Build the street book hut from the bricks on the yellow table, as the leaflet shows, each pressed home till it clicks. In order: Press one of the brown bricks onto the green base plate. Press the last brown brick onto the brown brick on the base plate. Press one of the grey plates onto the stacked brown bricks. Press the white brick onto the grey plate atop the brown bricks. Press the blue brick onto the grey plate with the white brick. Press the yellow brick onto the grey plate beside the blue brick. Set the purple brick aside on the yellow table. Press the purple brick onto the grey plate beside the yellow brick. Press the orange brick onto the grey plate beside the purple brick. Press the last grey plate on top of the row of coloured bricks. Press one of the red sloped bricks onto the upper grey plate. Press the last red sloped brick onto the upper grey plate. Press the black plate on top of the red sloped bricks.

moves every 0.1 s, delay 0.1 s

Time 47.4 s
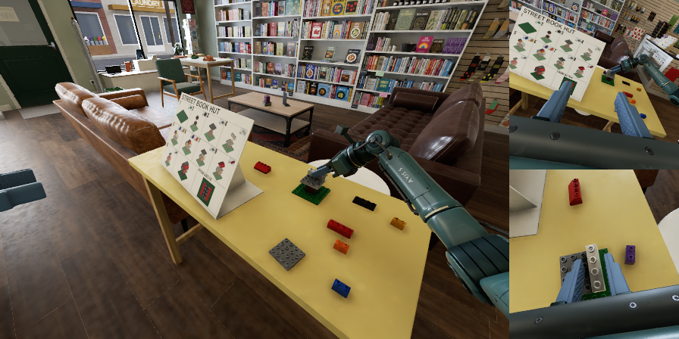C533 R552602393448572546565499576029e591578295 L428544306562518577579487440057e399608247

hold
hold
hold
hold
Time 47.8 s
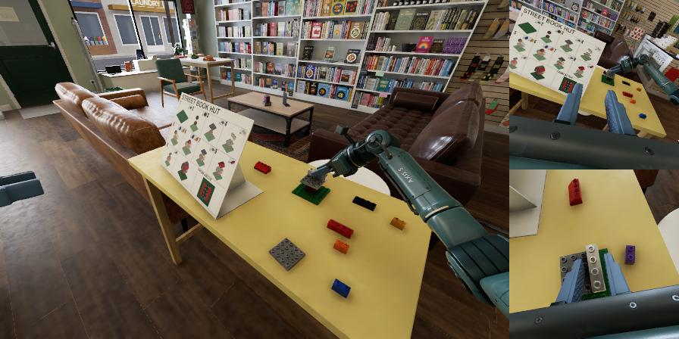C533 R552602393448572546565499576029e591578295 L428544306562518577579487440033e398608247

R500498500 L502500502
R500492500 L507500506500501500500
R502484499500501500500e500497502 L514500511500503501500
R509474495500504500500 L525501516499507502500
R516469491500508500500 L534502518498512503500
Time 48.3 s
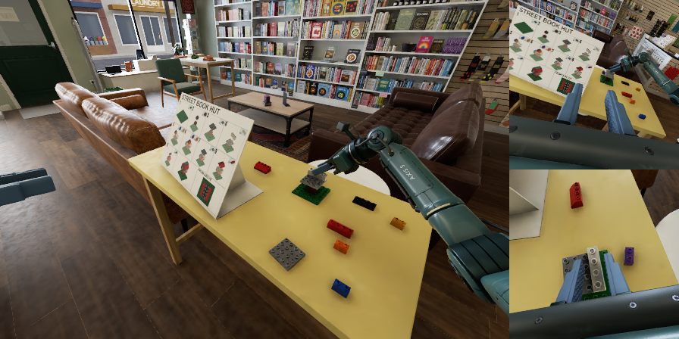C533 R553598393448572546566499575029e591577295 L431544309563519575577487438033e398608249

R524471487500512500500 L536504515497515504500
R528477484500515500500 L536506511497517504500
R530481483500516501500 L537507508498517505500
R531482483499516501500 L537509505498517505500
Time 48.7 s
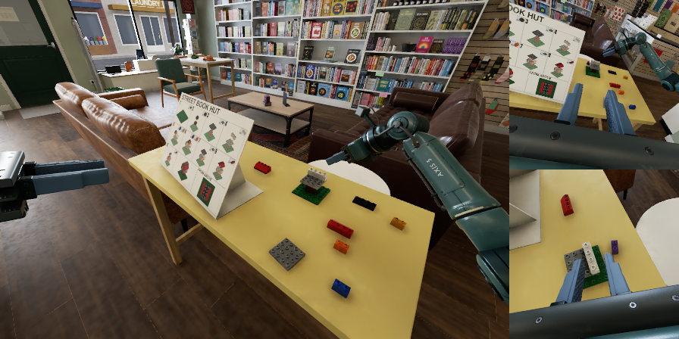C533 R562586388457572555578498563029e601576290 L447546316576526559563488423033e394602256

R531483483499516500500 L537511501498517505500
R531482483500516500500 L537512499499517505500e508495523
R531483482500516500500 L538513497500518505500e512497525
R532483482500516501500 L538514496500518505500e514497524
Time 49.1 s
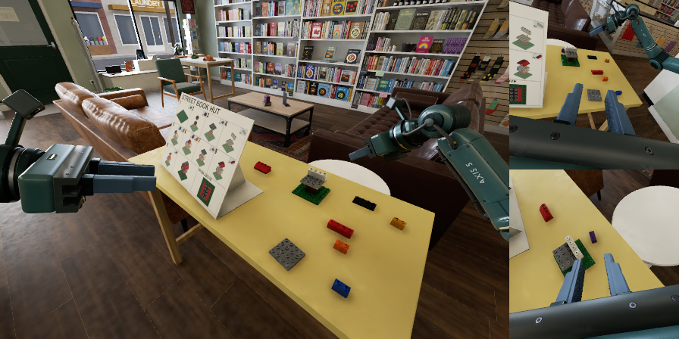C533 R576577380472571564591499541029e611575282 L463551317586534537542491410033e395598266

R531483482500516501500 L538514495500517505500e516497523
R531483482500516500500 L538515493500516505500e518498522
R532482482500516500500 L537517492500516506500e520499522
R531483483500515500500 L537517493501516506500e523499522
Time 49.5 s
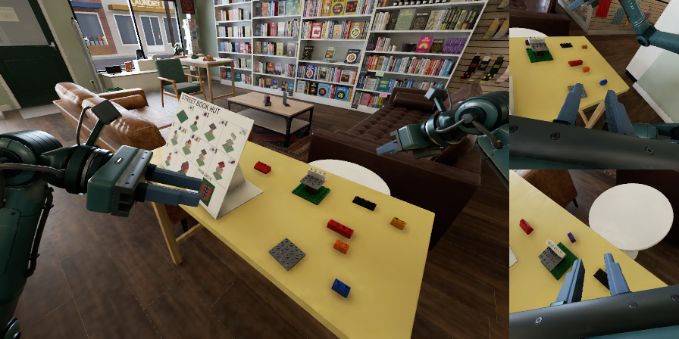C533 R590570372488571570599500517029e618572275 L480557315590542513517493402033e402597276

R527485484500512500500 L538517493502516505500e525499520
R522487486500508500500 L538518492502516505500e527500519
R515491490500504500500 L538519492502516505500
R509495495 L539520492502516505500
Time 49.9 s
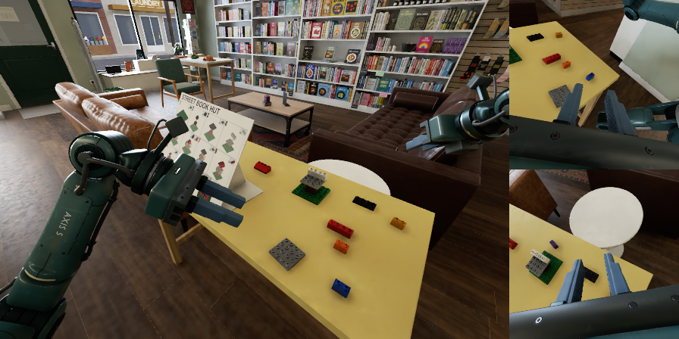C533 R602562365501570571600500499029e623569269 L497565312586550492493495400033e413597285

R504498498 L539520493503515505500
L538520493503515505500
L538522493503515505500
L539523494504515504500
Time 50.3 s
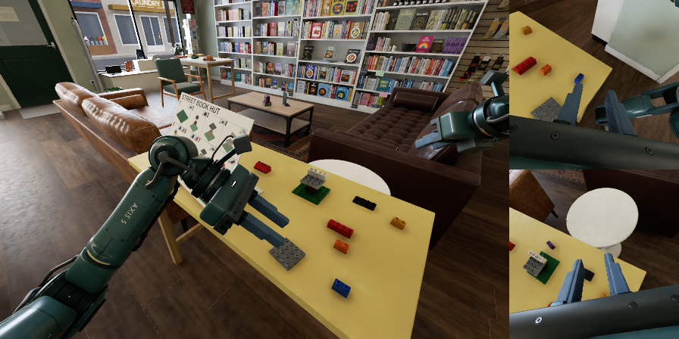C533 R605561363502571571600500497029e624568268 L514574309578557473469497405033e427596293

L539523495504515504500e537496509
L539524495504514504500e538495507
L540526495504512503500e536495504
L538527496503510502500
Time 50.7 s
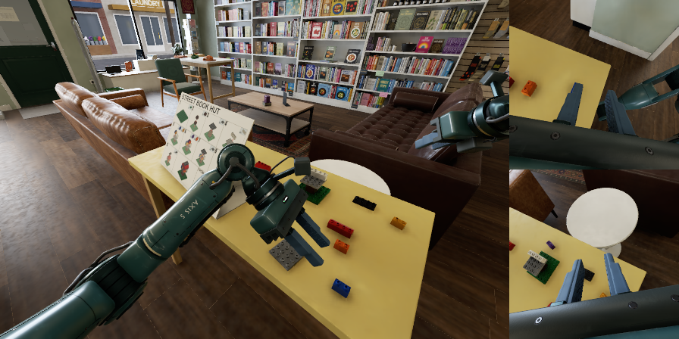C533 R605561363502571571600500498029e624568268 L532585307565564459448499415033e443593297

L531526497502506502500
L523522499502503501500
L513517500
L506511500
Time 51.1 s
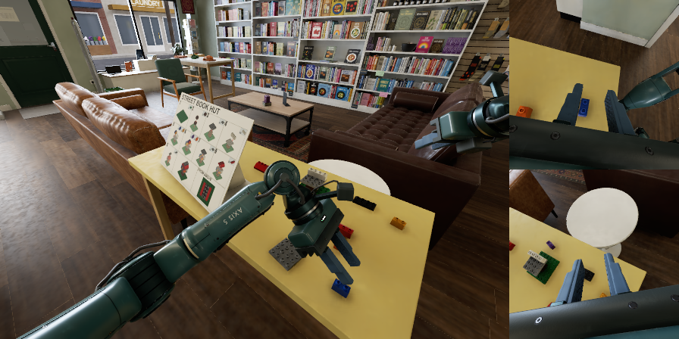C533 R605561363502571571600500498029e624568268 L546596305558567454438500422033e455592297

L502505500
hold
hold
L499505501
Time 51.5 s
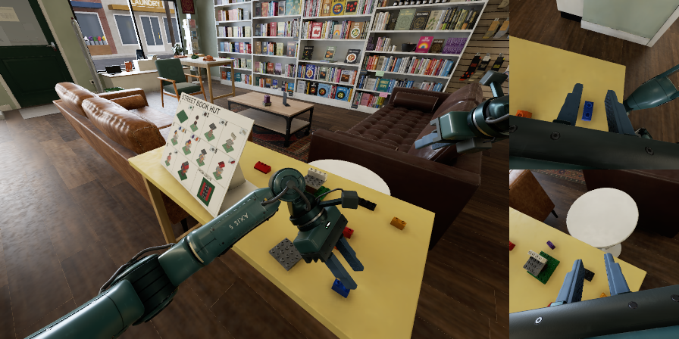C533 R605561363502571571600500498029e624568268 L548599305558567454438500421033e455593296

L498511502
L496516503500501501500
L495519503
L497520502
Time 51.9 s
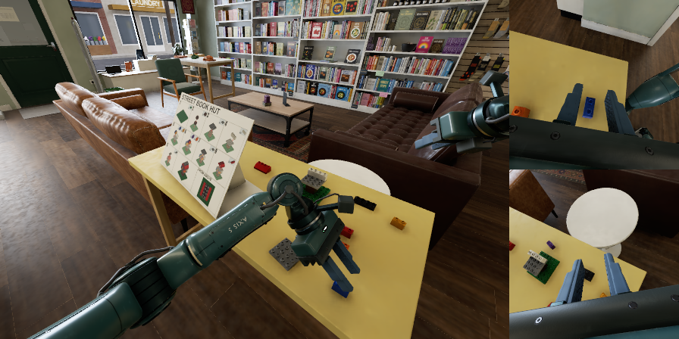C533 R605561363502571571600500498029e624568268 L547604306558567454438500422033e454594296

L499518501
L500513500
L500507500
L500503500
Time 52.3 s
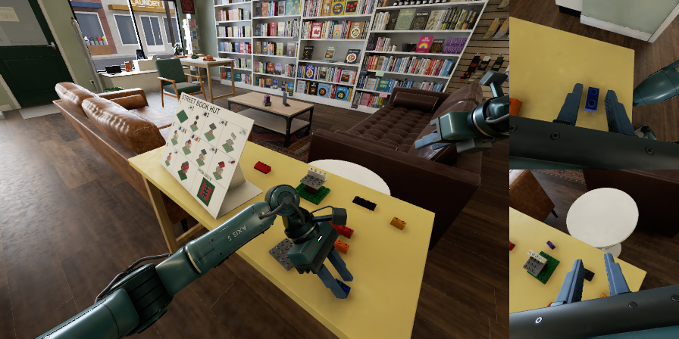C533 R605561363502571571600500498029e624568268 L546611307557567454437500422033e453596294

hold
hold
hold
L500500500500500500467
hold
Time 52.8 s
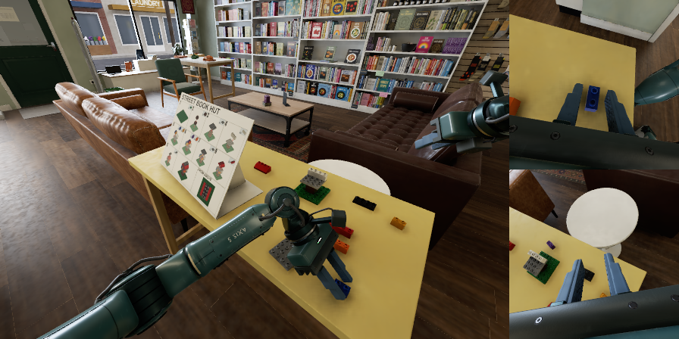C533 R605561363502571571600500498029e624568268 L546612307557568454437500422033e453597294

hold
hold
hold
hold
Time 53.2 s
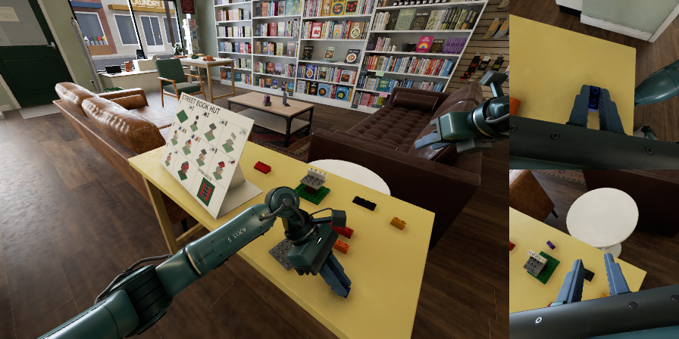C533 R605561363502571571600500498029e624568268 L546612307557568454437500422014e453597294

L500496500
L500489500
L500481506500497500500e502495504
L500474517500492500500e501492506
Re498503502 L500474525500487500500
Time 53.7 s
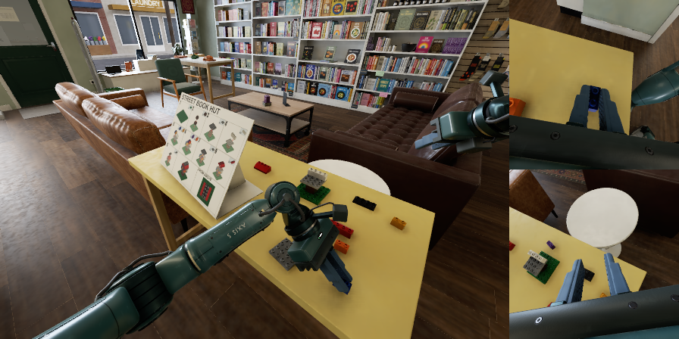C533 R605561363502571571600500498029e624568268 L546607308558568455439500421014e453595295

L500480528500484500500
L501484530500483500500
L500487531500483500500
L500488531500482500500
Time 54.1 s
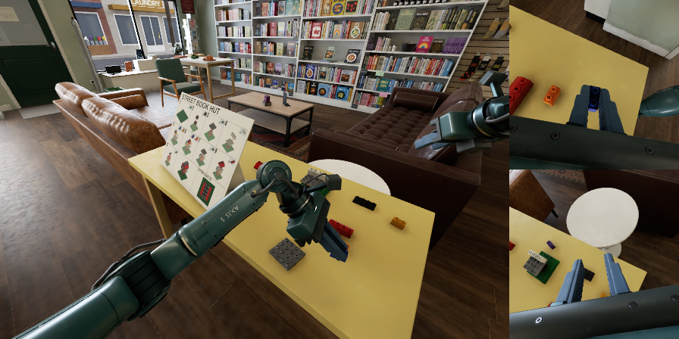C533 R605561363502571571600500498029e623569268 L546598319567568469458500409014e452592298

L500490532500482500500
L500490532500483500500
L499491532500482500500
L499492532500482500500
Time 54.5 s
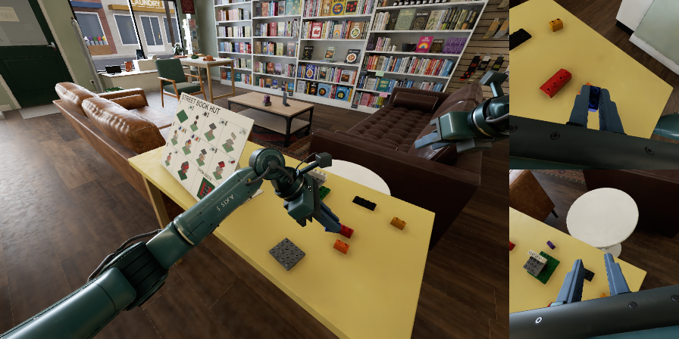C533 R605561363502571571600500498029e623569268 L546593333573568488484500401014e451588300

L499492533501483500500e503495502
L499493533501483500500
L499494532500482500500
L498495533500482500500
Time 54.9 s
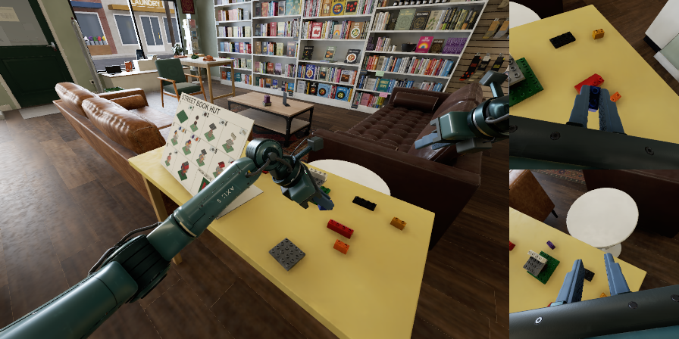C533 R605561363502571571600500498029e623569268 L545589348573568509511500401014e452586302

L498495533500483500500
L498497533500483500500
L498497533501482500500
L497498532501482500500
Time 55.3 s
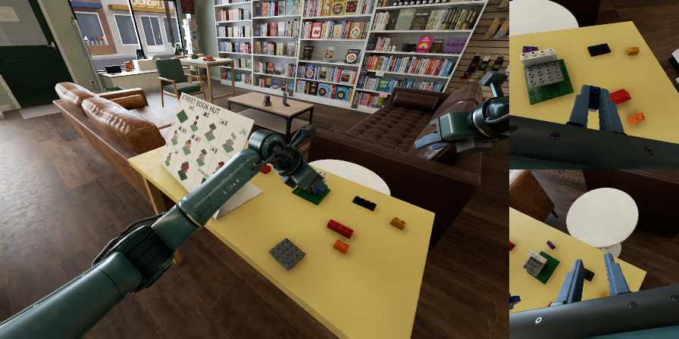C533 R605561363502571571600500498029e623569268 L545587363568567528538500407014e454582304

L497498533500483500500
L497500533500483500500
L497501532501483500500
L497504531501484500500e512484504
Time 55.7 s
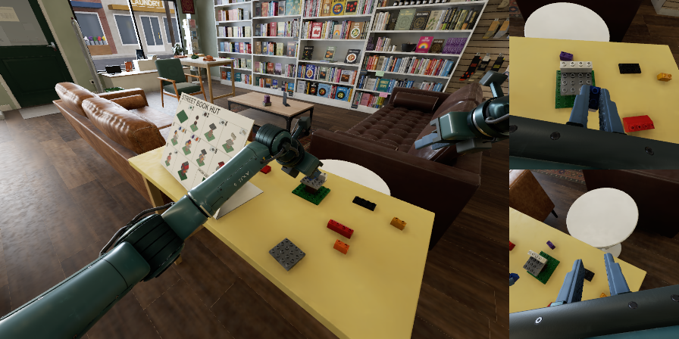C533 R605561363502571571600500498029e623569268 L543586378559567545561500421014e459576305

L498507529500487500500e510479505
L498509523500492500500e509482505
L498510514
L499507505500499500500
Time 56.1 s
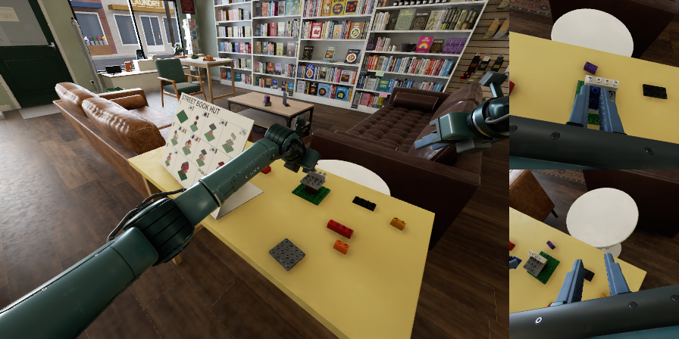C533 R605561363502571571600500498029e623569268 L542589390549567556575500434014e464569307

L500503501
hold
hold
hold
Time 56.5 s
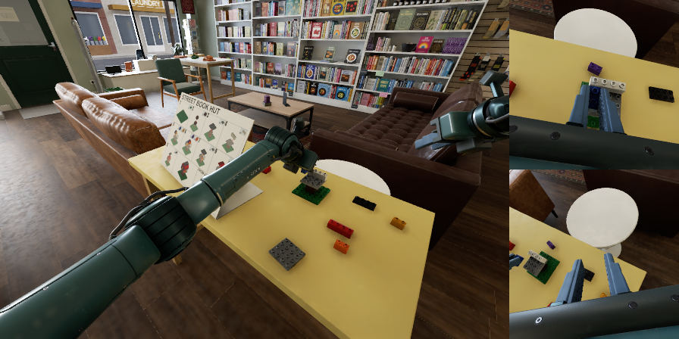C533 R605561363502571571600500498029e623569268 L542591392548567557576500435014e465568307

L500501499500499500500
L500502498
L500505499
L500507499
L501508499
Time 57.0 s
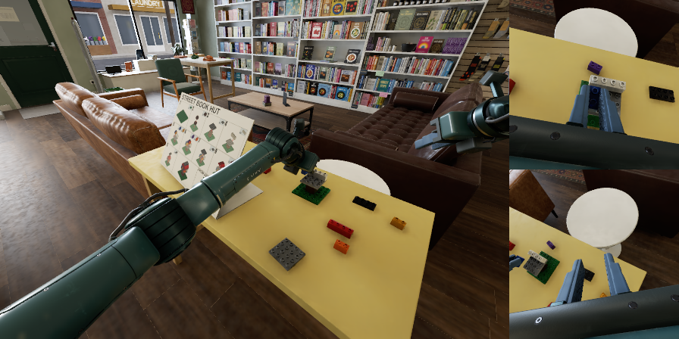C533 R605561363502571571600500498029e623569268 L542592391547567557577500436014e464569306

L500508500
L500508500
L500508500
L500506500
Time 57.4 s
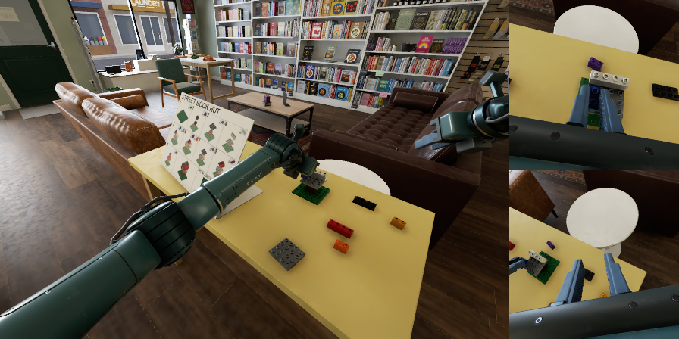C533 R605561363502571571600500498029e623569268 L542595391547567557577500436014e464571306

L500505500
hold
hold
hold
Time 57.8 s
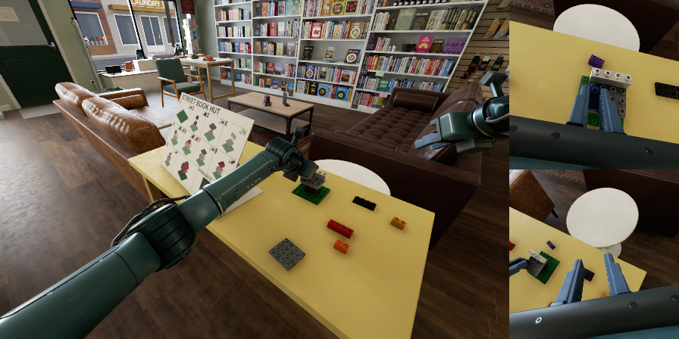C533 R605561363502571571600500498029e623569268 L542597391548567557577500436014e464572306

L500503500
L500505500499499501500
L499507500
L499509500
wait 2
